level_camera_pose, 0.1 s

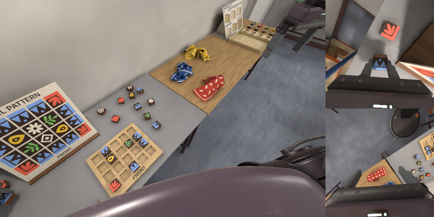R 382 232 396, 0 100 0, -96 0 -28, 110. L -655 663 18, 0 100 0, 28 0 96, 39. Base. Camera 1515, 0 81 58, 100 0 0
R596558349500600500404500472110 L336666255500600500528500596039 B500500500

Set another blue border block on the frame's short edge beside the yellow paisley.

L343661257500600500541500591029
